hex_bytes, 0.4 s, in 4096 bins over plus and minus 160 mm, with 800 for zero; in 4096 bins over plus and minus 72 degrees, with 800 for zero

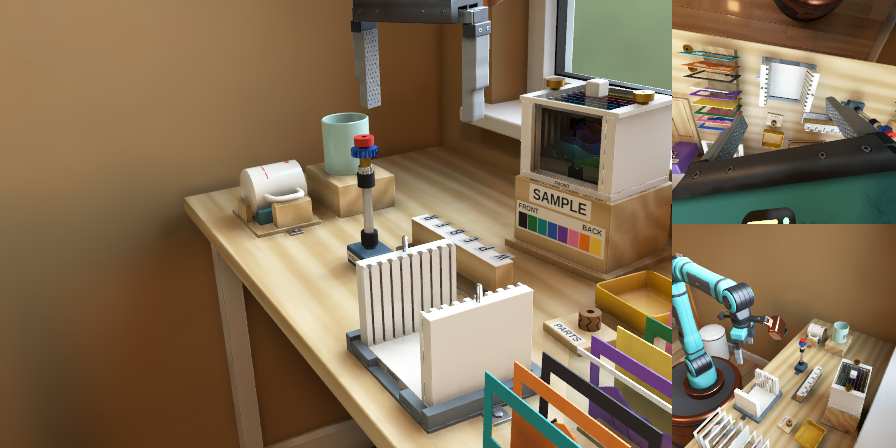R 67 145 674, 0 100 0, -72 0 70, 110. Base. Camera 1214, -3 36 93, 100 7 0

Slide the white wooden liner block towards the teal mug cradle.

80E7F0802800800800000848848800
